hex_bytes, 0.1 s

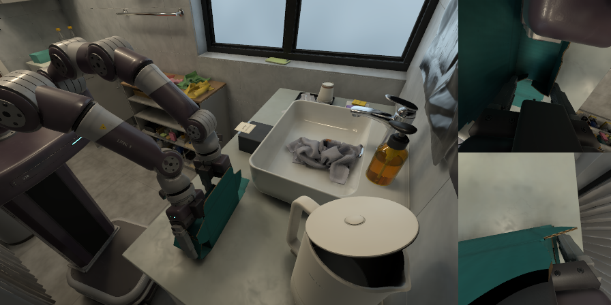R -108 524 281, 27 89 -37, -46 -22 -86, 85. L -67 511 434, 12 99 -10, -90 15 41, 69. Base. Camera 559, -5 64 76, 100 7 0

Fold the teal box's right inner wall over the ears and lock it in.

81B7ED7CC87E80A8341A980080080080080080043D800800800
